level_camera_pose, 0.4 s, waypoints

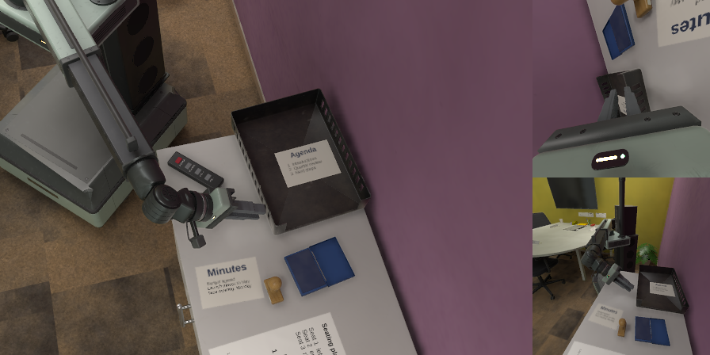R 61 1475 690, 81 55 21, -53 84 -13, 16. Camera 1579, 5 88 47, 100 -6 0
R515869423581555521447584487016

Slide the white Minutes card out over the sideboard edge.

R507871400580558516443582489007
